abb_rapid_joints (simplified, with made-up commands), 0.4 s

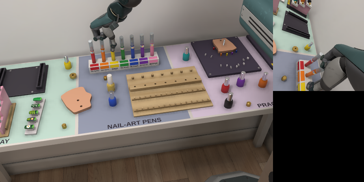R joints -50 69 84 -10 0, 461 498 111, 1 0 -100, 64 77 1, 13, tips 13 13 125, 21 41 64, 6 42 67. Torso joints 825. Base. Camera -391 500 674, 72 -9 -68, -17 -98 -5
MoveAbsJ [-49.8,68.7,84.3,-10.4,-0.3], v10, fine, tool0;
g_MoveTo 13.5;
Set_thumb [13.2,13.2,124.5];
Set_index [20.7,41.5,63.9];
Set_middle [5.9,41.9,66.9];
Set_torso [825.3];
Set_base [0.0,0.0,0.0];

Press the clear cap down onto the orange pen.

MoveAbsJ [-49.9,71.1,82.7,-10.6,0.1], v40, fine, tool0;
g_MoveTo 13.9;
Set_thumb [13.2,13.4,124.5];
Set_index [20.9,41.3,63.5];
Set_middle [6.0,41.9,67.0];
